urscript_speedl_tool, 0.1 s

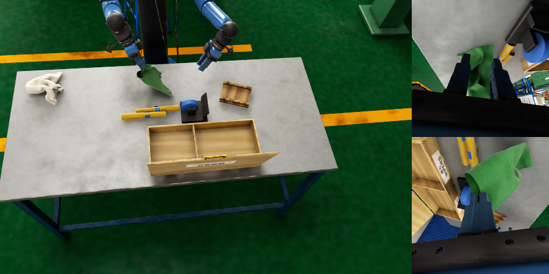R -188 1232 1021, 43 87 -26, -21 38 90, 2. L 77 1313 1108, -53 80 -29, 16 -24 -96, 32. Base. Camera 2312, 7 88 48, 100 -8 0

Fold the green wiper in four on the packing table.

speedl(in_tool([-0.054, -0.036, -0.152, 0.31, -0.28, -0.04]), a=5) # right
rq_move(255) # right
speedl(in_tool([-0.043, -0.017, -0.045, -0.16, -0.53, 0.10]), a=5) # left
rq_move(177) # left
set_base([0.000, 0.000, 0.00])
